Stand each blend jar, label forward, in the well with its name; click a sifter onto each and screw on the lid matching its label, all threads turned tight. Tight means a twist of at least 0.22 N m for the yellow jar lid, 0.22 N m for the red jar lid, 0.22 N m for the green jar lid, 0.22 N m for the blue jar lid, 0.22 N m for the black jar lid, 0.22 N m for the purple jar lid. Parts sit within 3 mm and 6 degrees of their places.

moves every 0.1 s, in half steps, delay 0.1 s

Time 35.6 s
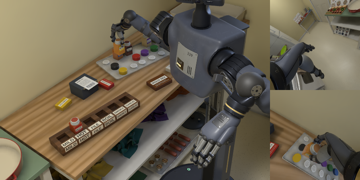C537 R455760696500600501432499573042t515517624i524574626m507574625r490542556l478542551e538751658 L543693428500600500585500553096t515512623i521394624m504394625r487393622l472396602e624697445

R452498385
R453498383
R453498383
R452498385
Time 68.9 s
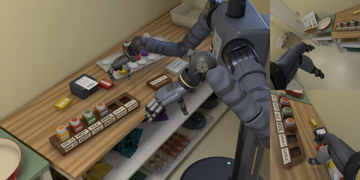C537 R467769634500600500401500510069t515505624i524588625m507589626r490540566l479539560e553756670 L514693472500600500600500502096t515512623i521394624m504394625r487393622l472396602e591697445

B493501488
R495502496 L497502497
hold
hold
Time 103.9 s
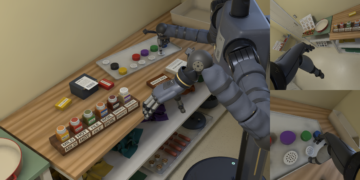C537 R521797743500600500511500599061t515508625i523584625m506585625r490540566l478539560e595752690 L513693474500600500600500500096t515512623i521394624m504394625r487393622l472396602e590697445

hold
R499508497t500505500i500495500m500495500
R499518497
R499526497497500501500i500495500m500495500
R499530497t500504500i500495500m500495500
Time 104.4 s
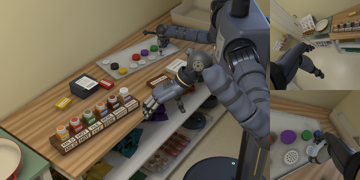C537 R521799743500600500511500599053t515512625i523580625m506580625r490540566l478539560e594753689 L513693473500600500600500500096t515512623i521394624m504394625r487393622l472396602e590697445

R501526498t500504500i500495500m500495500
R500516500t500504500i500495500m500495500
R500506500t500504500i500495500m500495500
R500502500t500504500i500496500m500495500
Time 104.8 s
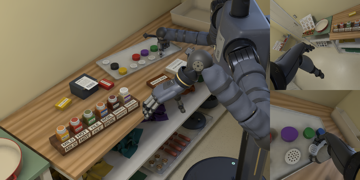C537 R521804743500600499511501599043t515517625i523574625m506575625r490540566l478539560e594753688 L513693473500600500600500500096t515512623i521394624m504394625r487393622l472396602e590697445

Rt500504500i500496500m500495500e503496505
Rt500501500i501500500m501500500
Rt500506499i500498500m500498499r500500499l500500499
Rt500510498i499497499m500497499r500500497l501500497
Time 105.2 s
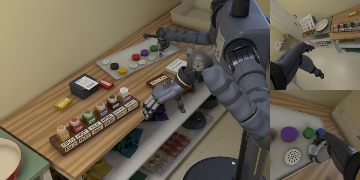C537 R521804743500600500511501599040t515517625i524572625m506572626r490540566l478539560e594753689 L513693473500600500600500500096t515512623i521394624m504394625r487393622l472396602e590697445

Rt501512498i499495499m500495499
Rr500500497l501501497
Rt501512498i499493499m500493498r500500497l501500497
Rr500500497l500500498
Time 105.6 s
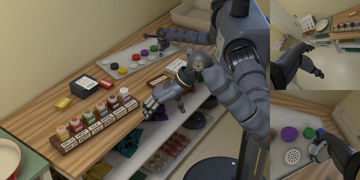C537 R521804743500600499511501599038t515519624i524572625m506572625r490540562l479540556e594753689 L513693473500600500600500500096t515512623i521394624m504394625r487393622l472396602e590697445

Rr500500497l500500498
hold
Ri500494499r500501497l500501498
hold
hold
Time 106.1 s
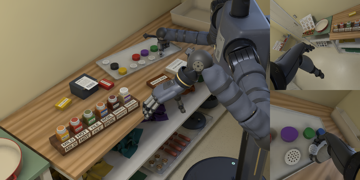C537 R521804742500600499511501599038t515519624i524572625m506571625r490540558l479540553e594753689 L513693473500600500600500500096t515512623i521394624m504394625r487393622l472396602e590697445

R497494495r499501499l500501498
R492482485500496500500
R482456465500490500500t500508499i499496499m500496499r500501499
R470432441500486500500r500501499
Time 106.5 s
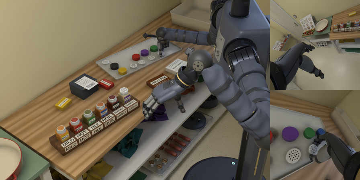C537 R520801740500600499509501600038t515519624i524572625m506571625r490541557l478541551e595753689 L513693474500600500600500500096t515512623i521394624m504394625r487393622l472396602e590697445

R460414419500480500500t501509499i499495499r500502499
R452406404500474500500t501510498m500495499e478494510
R448412396500472500500t501512498i500494499e466494508
R449428394501472498500m500494498e454498500
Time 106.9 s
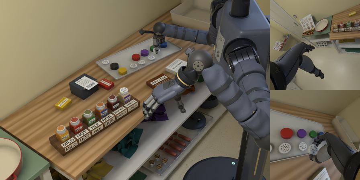C537 R510782722499600500492500600038t515519624i524572625m506572625r490543556l478541551e590752690 L513693473500600500600500500096t515512623i521394624m504394625r487393622l472396602e590697445

R449452394498474499500e450504493
R447476394498474499500i499494499
R447492394498472499500
R448498396500472500500
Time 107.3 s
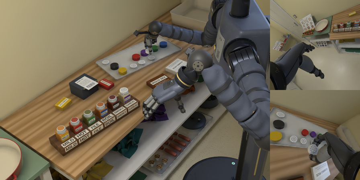C537 R499774698500600500473500596038t516519624i524572625m506571625r490543556l478541551e579754687 L513693474500600500600500500096t515512623i521394624m504394625r487393622l472396602e590697445

R448500396500472500500
R449500394497472501500
R449500394497472501500
R448500396500474500500t501510498i499495499m500495499e445504460
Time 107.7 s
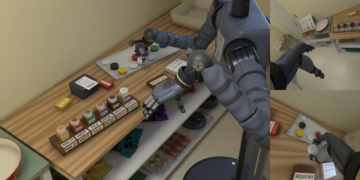C537 R487774675500600500453500588038t516519624i524572625m506571625r490543556l478541551e568757678 L513693473500600500600500500096t515512623i521394624m504394625r487393622l472396602e590697445

R448500396500474500500t500508499i499496499m500496499e443500459
R448500396500472500500t500509499
R449500394497472501500
R451500395497472501500
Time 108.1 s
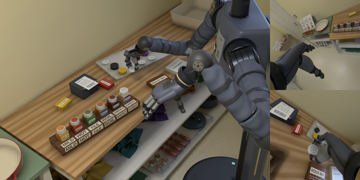C537 R475774652501600500435500576038t515518624i523572625m506571625r490543556l478541551e555757668 L513693473500600500600500500096t515512623i521394624m504394625r487393622l472396602e590697445

R450500397500474500500t501510499i500495500
R448500396500474500500t501511498
R449500394499472502500t501510498e451482447
R450500397499472502500t500511498i499494499m499495499
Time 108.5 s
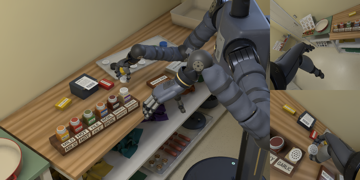C537 R464774629501600500421500562038t516519624i524572626m507572625r490543556l478541551e544754655 L513693473500600500600500500096t515512623i521394624m504394625r487393622l472396602e590697445

R454500404497476501500t500512498m499494498
R460500414498478499500
R471504439500484500500
R482508463499490502500
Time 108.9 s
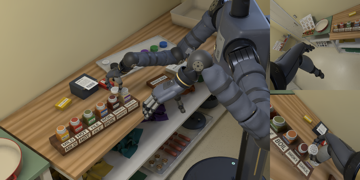C537 R454774609501600500411501546038t515519624i524572626m506571625r490543556l478541551e536750644 L513693473500600500600500500096t515512623i521394624m504394625r487393622l472396602e590697445

R492512485t501510499m500495499
R499514497t500508499i500495499m500496499
R501510503
hold
